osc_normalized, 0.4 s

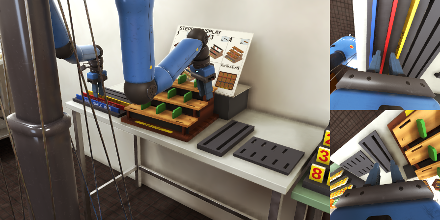R 424 -293 211, 20 -12 -97, 51 86 0, 31. L 545 353 58, 0 0 -100, 99 -17 0, 27. Base. Camera -678 -716 636, 81 44 -39, 48 -88 0

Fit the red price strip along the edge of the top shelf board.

[0.001, -0.001, 0.002, 0.000, 0.000, 0.000, 0.35, -0.001, 0.004, -0.154, 0.000, 0.000, 0.000, 0.44, 0.000, 0.000, 0.000]
